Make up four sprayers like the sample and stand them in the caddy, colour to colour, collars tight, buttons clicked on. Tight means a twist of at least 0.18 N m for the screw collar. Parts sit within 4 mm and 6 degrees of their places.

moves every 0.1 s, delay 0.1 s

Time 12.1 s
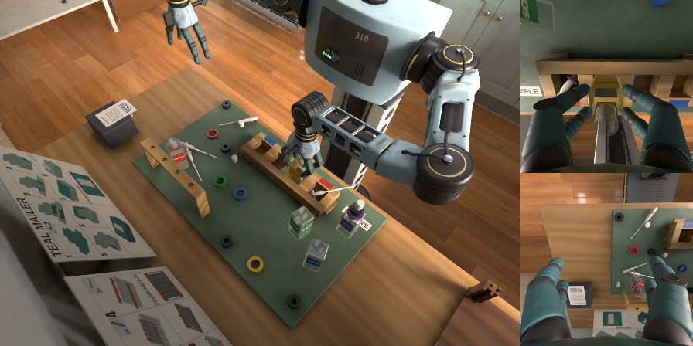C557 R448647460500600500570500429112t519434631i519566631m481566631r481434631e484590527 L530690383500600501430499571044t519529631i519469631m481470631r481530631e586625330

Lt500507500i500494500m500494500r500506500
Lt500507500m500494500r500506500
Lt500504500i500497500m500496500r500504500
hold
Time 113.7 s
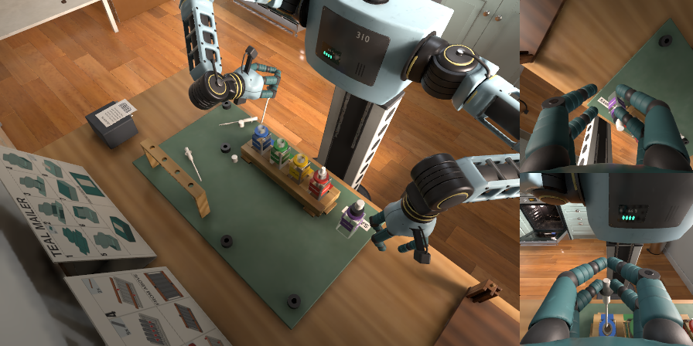C557 R509641417565538566571500429000t518495630i519508630m481512632r481488631e468590452 L570659313500600500400500508024t518520631i519480631m481480631r481520631e642618336

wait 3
R500500502
hold
hold
R500507501m500494498r500506498
R500513500t500502500i500497499
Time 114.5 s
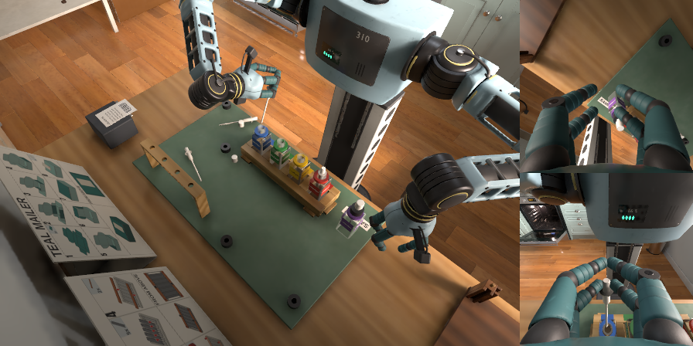C557 R509641417566538565571500429000t518495630i519508630m481512632r481488631e467590452 L570659313500600500400500508024t518520631i519480631m481480631r481520631e642618336

R500520500m500495498r500505498
R500523500
R500526501i500497499
R500526501t500501499
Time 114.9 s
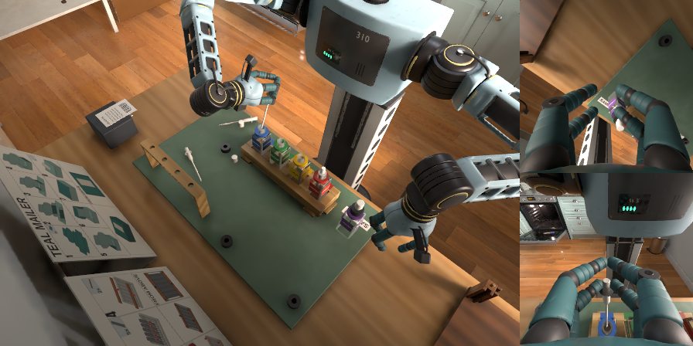C557 R509648417566537565571500429000t518495631i519508631m481512632r481488631e467594450 L570659313500600500400500508024t518520631i519480631m481480631r481520631e642618336

R499522501i500497499
R496518499
R491514494
R486512488
